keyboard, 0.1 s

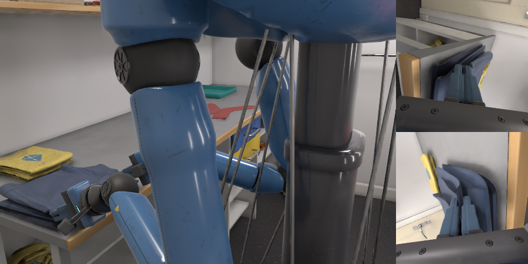R -231 423 956, -78 47 41, 41 88 -22, 8. L -340 423 737, -78 46 41, -41 -89 22, 4. Base. Camera 1273, -1 29 96, 100 2 0

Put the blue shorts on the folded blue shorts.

R> a1 r3 w1 z16 L> a1 r2 z18
